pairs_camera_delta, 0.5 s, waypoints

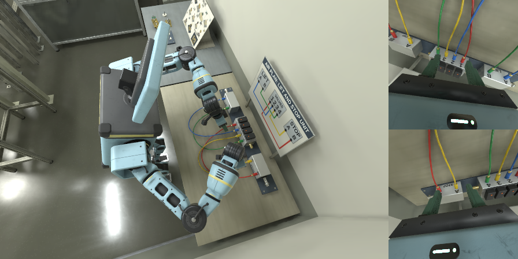R 240 164 939, 33 33 89, -26 -87 42, 60. L 174 -26 1032, 42 46 78, -25 -77 59, 59. Base. Camera 1084, 1 -43 -90

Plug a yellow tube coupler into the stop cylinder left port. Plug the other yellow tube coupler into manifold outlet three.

done
